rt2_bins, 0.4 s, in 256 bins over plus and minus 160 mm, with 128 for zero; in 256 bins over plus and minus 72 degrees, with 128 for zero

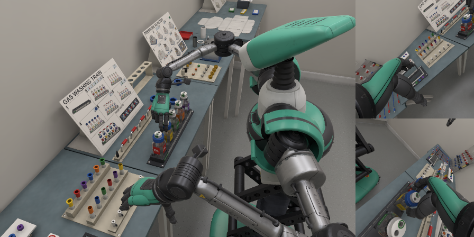R 468 -102 129, -1 1 -100, -4 100 1, 55, tips 15 11 124, 24 81 125, 6 82 125, -10 40 66, -21 39 60. L 378 432 299, -1 0 -100, -94 34 1, 96, tips 15 12 123, 21 -106 124, 4 -106 125, -13 -107 122, -28 -104 102. Base. Camera 231 828 908, 15 -77 -62, -98 -18 -2

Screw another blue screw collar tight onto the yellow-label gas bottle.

0 128 128 128 128 127 210 108 128 128 128 128 128 128 128 128 128 128 128 128 128 128 128 128 128 128 128 128 128 0 128 128 128 128 128 128 128 128 128 128 128 128 128 128 128 128 128 128
